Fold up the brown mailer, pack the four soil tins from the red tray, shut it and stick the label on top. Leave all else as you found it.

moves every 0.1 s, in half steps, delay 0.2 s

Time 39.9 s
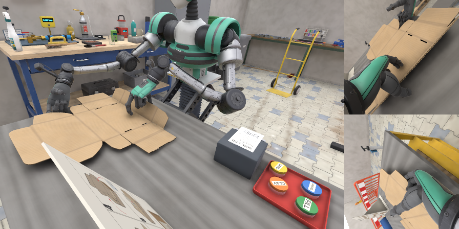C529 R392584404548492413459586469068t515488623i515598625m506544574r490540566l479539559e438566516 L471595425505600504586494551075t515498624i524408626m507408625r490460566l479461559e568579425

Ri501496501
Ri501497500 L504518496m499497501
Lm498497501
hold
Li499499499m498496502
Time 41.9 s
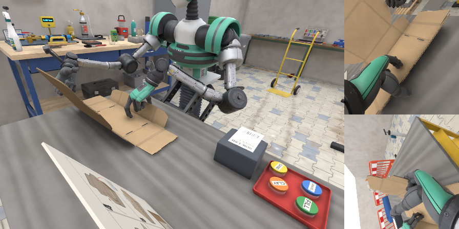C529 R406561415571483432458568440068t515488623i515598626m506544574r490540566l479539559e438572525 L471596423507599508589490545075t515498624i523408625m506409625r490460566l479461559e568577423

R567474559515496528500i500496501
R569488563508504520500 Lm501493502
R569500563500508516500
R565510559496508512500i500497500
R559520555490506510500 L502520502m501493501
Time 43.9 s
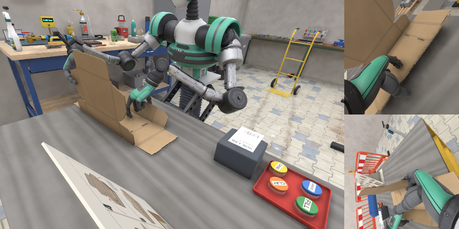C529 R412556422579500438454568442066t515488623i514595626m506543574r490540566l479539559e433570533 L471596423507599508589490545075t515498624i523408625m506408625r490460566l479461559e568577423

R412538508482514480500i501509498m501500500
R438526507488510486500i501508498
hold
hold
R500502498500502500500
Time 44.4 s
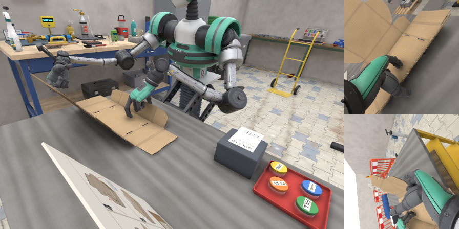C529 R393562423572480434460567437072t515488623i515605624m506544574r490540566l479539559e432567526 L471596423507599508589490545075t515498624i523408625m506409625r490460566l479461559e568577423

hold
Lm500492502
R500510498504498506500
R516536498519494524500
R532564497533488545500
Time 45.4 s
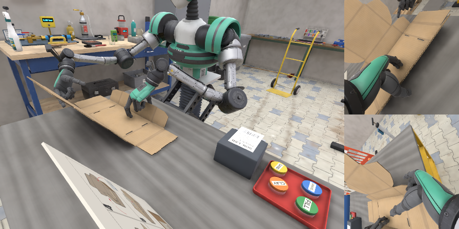C529 R403581423578533447440563451072t515488623i515606623m506544574r490540566l479539559e431566528 L471595423507599508589490545075t515498624i523408625m506408626r490460566l479461559e568577423

R543480537
R547464539
R555460529e495508538
R566464509
R570472487
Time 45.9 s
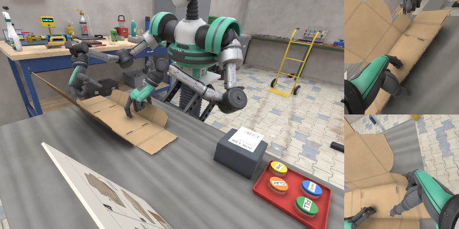C529 R416581431573554459432558455072t515488623i515606623m506544574r490540566l479539559e430567535 L471596423507599508589490545075t515498624i523408625m506408625r490460566l479461559e568577423

R567486463i500497501
R557496447
R541508437i500497501
R525516437
R511526442i501497501
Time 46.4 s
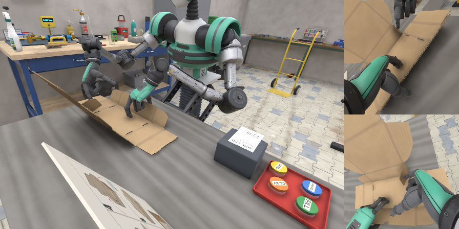C529 R433576424574554460433559455072t515488623i515606623m506544574r490540566l479539559e431569534 L471596423507599508589490545075t515498624i523408625m506408625r490460566l479461559e568577423

R501520460i501497501 Lm501492502
R490498504i501496501
R477472544i500497501
R457468563i500497501
R443478565502502498500i500501500
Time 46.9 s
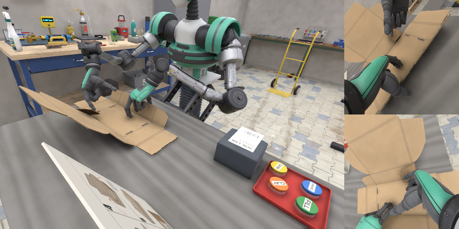C529 R434578417574554460433559455069t515488623i516600625m506544574r490540566l479539559e434568525 L471596423507599508589490545075t515498624i523408625m507408625r490460566l479461559e568577423

R453486571506510494500i500505499 Lm501492501
R476486582508522486500i500506498
R508486596512536478500
R534484607515548472500e504520600
R550488609517554470500
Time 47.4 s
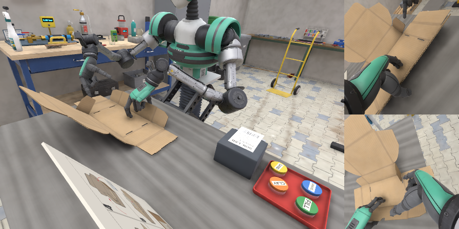C529 R425572437572551453432564465071t515488623i515603624m506544574r490540566l479539559e429568540 L471596423507599508589490545075t515498624i523408625m506409625r490460566l479461559e568577423

R558498607515554468500 Lm501491501
R560518599511554466500
R558538579507552468500
R547554525503542472500
R529554473498528480500
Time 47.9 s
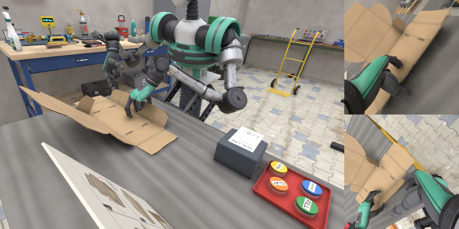C529 R438572463555540427445583504070t515488623i515601625m506544574r490540566l479539559e435574567 L471596423507599508589490545075t515498624i523408625m506408625r490460566l479461559e568577423

R497526444498510490500
R471494439502494500500 Lm501493502
R465476435504482506500
R477474430502478510500i500505498
R502478424502480512500i500505498
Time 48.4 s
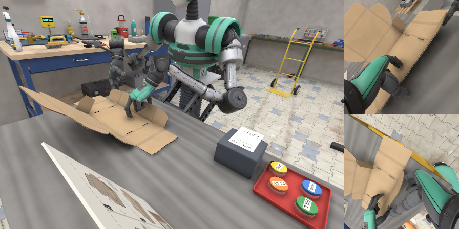C529 R439578455549535420454588510070t515488623i515601625m506544574r490540566l479539559e440579566 L471596423507599508589490545075t515498624i523408625m506408625r490460566l479461559e568577423

R526484427502484512500i500506498
R549492439500490510500i501506498
R563500455500496510500
R569506473500500508500
R564510489500500506500i501499500
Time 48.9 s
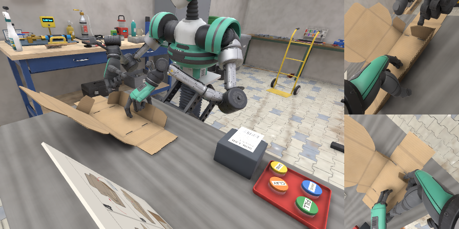C529 R445574438557541429445583504073t515488623i515608623m506544574r490540566l479539559e435576546 L471596423507599508589490545075t515498624i523408625m506408625r490460566l479461559e568577423

R556516501500500504500
R540514505i500498501
R498500502500500498500
R456484501500500494500
R434476511500500494500
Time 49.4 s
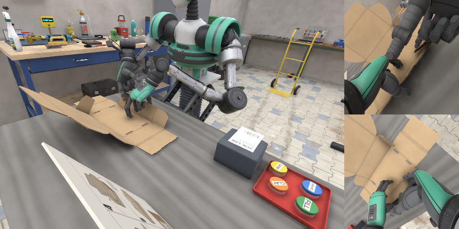C529 R459576437555544429441581504072t515488623i516605624m506544574r490540566l479539559e439579542 L471596423507599508589490545075t515498624i523408625m506408625r490460566l479461559e568577423

R431480525500500492500i499500500
R433484539500500492500
R441488541500500492500
R463492525 Lt499500500
R486498508
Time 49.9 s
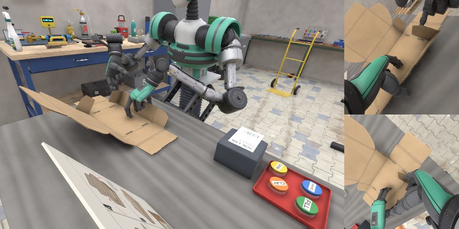C529 R443571443557540428446584504072t515488623i515606624m506544574r490540566l479539559e435577546 L471596423507599508589490545075t515498624i523408625m506408625r490460566l479461559e568577423

hold
hold
hold
Lt500499500
R496502496
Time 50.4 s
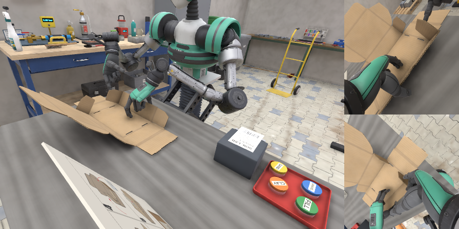C529 R441570446558540428447585504072t515488623i515606624m506544574r490540566l479539559e434576550 L471596423507599508589490545076t515499624i523408625m506408625r490460566l479461559e568577423

hold
R496502496
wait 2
R496504498498496502500t500503501i500499500
R482510502490478518500t500511502i500494502
R468516507479456534500t500515501i500489502
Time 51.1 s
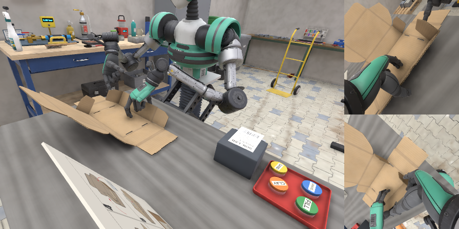C529 R440570445558540428447585504072t515488623i515606624m506544574r490540566l479539559e434576549 L471596423507599508589490545075t515498624i523408625m506408625r490460566l479461559e568577423

R460520509473446543500t500513498i500485499
R460522507473444545500t500510493i500488496
R464522507471444545500t500509488i500490489
R464520507471442543500t500503494i500495492
R466522507469442543500t500503493i500496492
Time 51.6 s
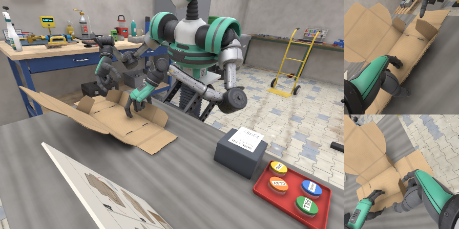C529 R434574448568547444430564469045t515506622i515589624m506544574r490540566l479539559e433574558 L471596423507599508589490545075t515498624i523408625m506408625r490460566l479461559e568577423

R468520507469444543500t500504495i500499500 Lt500501500
R470522509467444543500t500511494i500493500m500500498r500500498l500500499
R470522509467444543500t500502499i500499499m499500500r499500500l500500501
R472522509467444543500t501504500i501494497m500500499r500500499l500500499
R474522509465444543500t501507500i502490497m500500497r500500497l500500497
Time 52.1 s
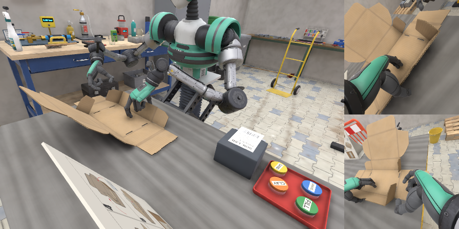C529 R426580451570562465441522423032t515515610i515581615m507544574r490540566l479539559e433573563 L471596423507599508589490545075t515499624i523408625m506408625r490460566l479461559e568577423

R474524511465444541500t501511498i502488497l501500497 Lt500499500
R474524513465444543500t500494499i499506498m500500502r500500502l500499502
R476524513465444543500t500495497i499506496r500500502l500499502
R476526513463446543500t499490501i498510500r500500502l500500502
R478528514463446543500t499495501r500500501l500500501
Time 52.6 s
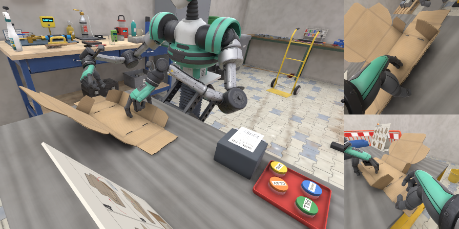C529 R419586455557578475485480403019t516523609i517571611m506543571r490540563l479539557e433574560 L471596423507599508589490545075t515498624i523408625m506408625r490460566l479461559e568577423

R476528515463446545500
R476528515463448545500i500501500
R478532516465452543500
R486542508477470528500
R496548500492488510500
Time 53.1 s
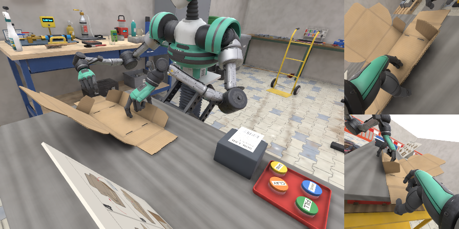C529 R412593459536588470542456421033t515514609i515580611m506544574r490540566l478539559e432574554 L471596423507599508589490545075t515498624i523408625m506408625r490460566l479461559e568577423

R508542490
R516526484
R524512477
R527500475 Lt500501500
R518484480
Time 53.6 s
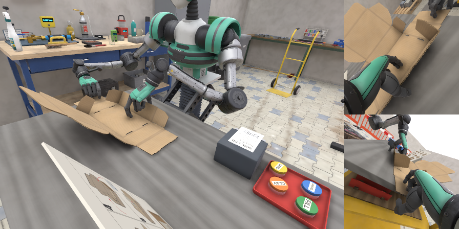C529 R412602458530589465557454432033t515514609i515580610m506544574r490540566l478539560e434576552 L471596423507599508589490545075t515498624i523408625m506408625r490460566l479461559e568577423

R506468488
R504452488500500502500
R508440482 Lt500499500
R517432474
R525428465502500500500
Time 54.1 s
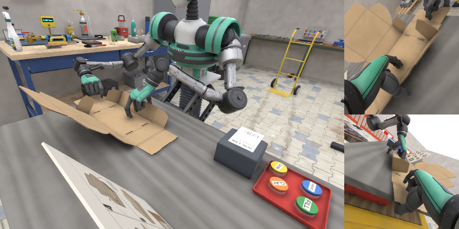C529 R416597454529589466558455432034t515513609i515580610m506544574r490540566l478539560e434576550 L471596423507599508589490545076t515499624i523408625m506408625r490460566l479461559e568577423

R533430457504500502500
R539432451504500502500e487478468
R549442443504502504500
R555452437506506504500
R559472431506512504500
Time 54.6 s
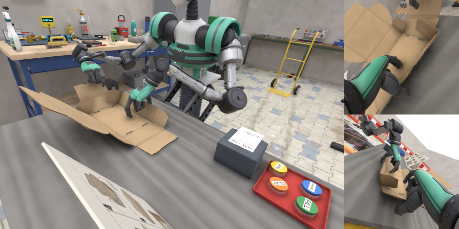C529 R424579446528590467559457431034t515513610i515580610m506544574r490540566l478539560e431572544 L471596423507599508589490545075t515498624i523408625m506408625r490460566l479461559e568577423

R557488429506520504500
R555500431506524504500 Lm500492501
R551508433506524504500t500502499
R545518439504522502500
R535522453502518500500
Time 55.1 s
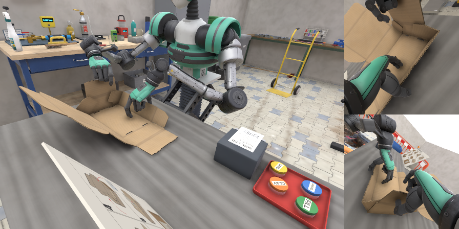C529 R438571429520593470551464422036t516511610i515580610m506544574r490540566l478539560e432570534 L471596423507599508589490545075t515498624i523408625m506407625r490460566l479461559e568577423

R502508492498504500500t500503499 Lm501493502
R467486531496488498500
R445478555496480496500 Lm501493502
R441478561496480496500
R439478561496482496500t500499501
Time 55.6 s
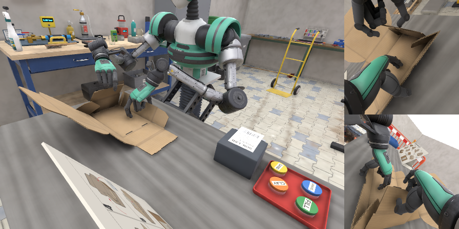C529 R442572424517594469546465418032t515515608i515580610m506544574r490540566l478539560e433570532 L471596423507599508589490545075t515498624i523408625m506408625r490460566l479461559e568577423

R437478561496484496500t500498501
R437476561496484496500
R441478557496486496500 Lm501493502
R461486535496490496500
R484496512
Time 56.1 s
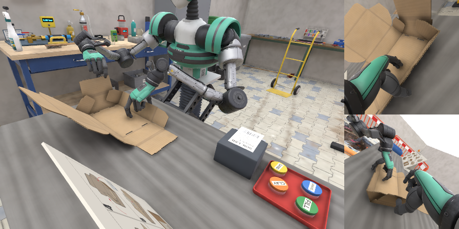C529 R428566440524592469557460428034t515513609i515580610m506544574r490540566l478539560e428567540 L471596423507599508589490545075t515498624i523408625m506408625r490460566l479461559e568577423

hold
hold
Lt499500500
Lm501493501
R498502498t500498503i500503505m500500504
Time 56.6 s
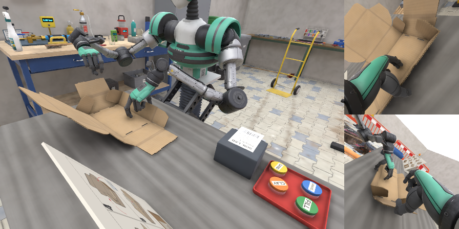C529 R423564445527591468559458431034t515513609i515580610m506544574r490540566l478539560e427566541 L471595423507599508589490545075t515498624i523408625m506408625r490460566l479461559e568577423

Rt503492510i502511512m499505522
Rt500484513i504519513m498528543
Rt499479509i505519507m499551542
Rt499484503i506509502m500554525
Rt501493500i505504500m502533506
Rt500497500i503502500m502516500
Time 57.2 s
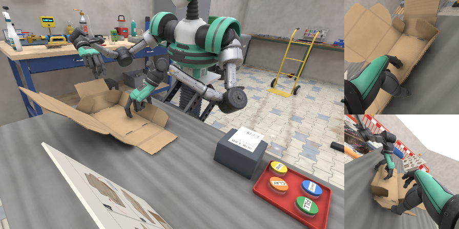C529 R423564445527591468559458431084t516493623i520603624m504581623r490540566l478539560e427566541 L471596423507599508589490545075t515498624i523408625m506408625r490460566l479461559e568577423

Rt499498500
R500498496504504500500t499509501i500495501m500495500 L502518502
R516486494514520502500t499509501i500489501m500488500 L502506500m502494502
R536476491526540505500t500507500i500488500m500488500 L502492500
R556494487530552507500t500505500i500496500m500495500 L502480498m501495501
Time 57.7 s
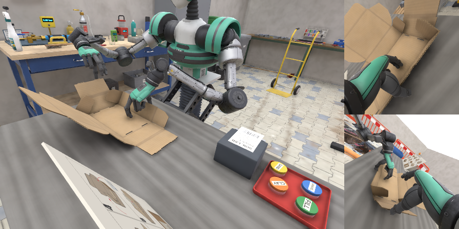C529 R423564445526591469557460429093t515494624i523602625m506601625r490540566l478539560e427566541 L471596423507599508589490545076t515498624i523408625m506407625r490460566l479461559e568577423

R568522481530554509500t500503500 L504470498502498496500t501500500m500498500
R574544482528556509500t500510501i500496500m500496500r500500499l501500499 L512464490502494496500m499504499
R574552482526556509500t500503500i500498500m500498500r500501500l501500500 L520460480500492498500m499505499
R572554482522558506500t500505500i500499500m500497500 L525458475500490498500m499505499
R568550481520560508500t500498500i501500500m500501500r500500501 L525458475500490498500
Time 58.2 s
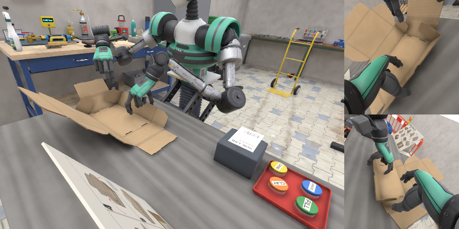C529 R438568442510599486520484403073t515504625i523592625m506591625r490540566l479539559e426565544 L473589421510599510587486547077t515498624i523408625m507405626r490460566l479461559e566576422

R562546481518560508500i500499500 L527460473500490496500
R552546481514554506500 L529460471498490496500
R532552483512536500500t500499500 L529460471498490496500
R512562484512518496500 L529460471500488496500e512472478
R496566486514506492500 L529460473500488496500e521460470
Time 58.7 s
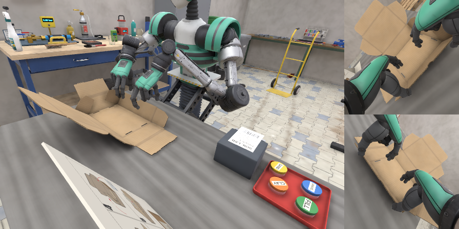C529 R454581437501600500472500404074t515502625i524592625m506592625r490540566l479539560e432570533 L480578414512599510582485555075t515498624i523408625m507408626r490460566l479461559e567572418

R488564486514502490500 L529460473498490498500e525454469
R490554490510500490500 L529462471498490498500e525454471
R496540496506500494500 L527462473500490498500e523454474
R498524500 L516476482e512470486
L504492492500498498500e504488496
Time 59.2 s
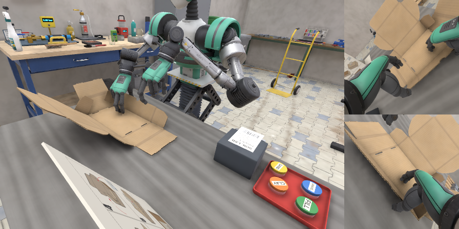C529 R453595434508599509467512406074t515501624i523591625m506590624r490540566l479539560e436573530 L488568406513599510576483563075t515498624i523408625m507408626r490460566l479461559e572562411

R498524502i501501500m501503502
Ri501502500
Rt500501500m501504502
Rm500505502
Ri500503500m500506502 L498502496
Rt500501500 L496504494
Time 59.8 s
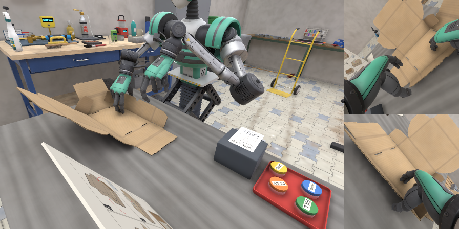C529 R453595434507599507467509406073t515501624i524590625m506589624r490540566l479539560e436573530 L489566405514599511575483564075t515498624i523408625m507408626r490460566l479461559e573558409

Ri501504500m501507503
hold
Rm501508503
hold
Rm501510502 L498500496
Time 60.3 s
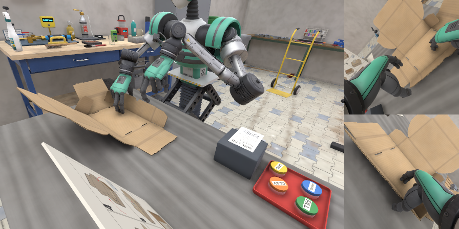C529 R453595434507599507467509406074t515502624i524593626m506589625r490540566l479539560e436573530 L489566405514599511575483564075t515498624i523408625m507408626r490460566l479461559e573558410

Ri499499500 Lt500502500i499497501m499510497
Ri499498500m501511502 Lt500507500i496492501m498528487
Rm501512502 Lt500511499i494489499m499543465
Rt499501500 Lt500511499i494491498m501533459
Rm501513503 Li496495498m501517466
hold
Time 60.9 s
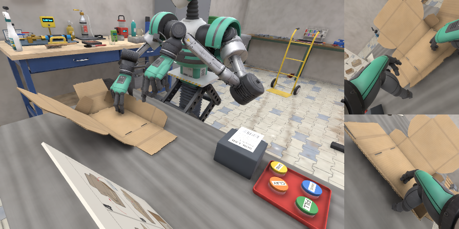C529 R453595434507599507467509406074t515502624i524592625m506589625r490540566l479539560e436573530 L489566405514599511575483564069t515507624i518398625m505448600r490460566l479461559e573558409

Rm501514503
Lm500500498
Rm501515502 L492506486504494504500
Rt501500500 L477514450512476514500
Rm500516501 L466522415521460524500
